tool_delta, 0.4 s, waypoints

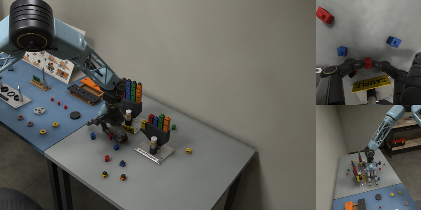R -133 1009 1147, -3 100 4, -74 -5 68, 15, tips 0 -21 158, 30 125 157, 0 17 160, -30 125 157. Base. Camera 1022, 4 58 81, 100 -7 0

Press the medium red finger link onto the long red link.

R500500495500500501485t500513492i500492507m500478486r500493506 B500500500
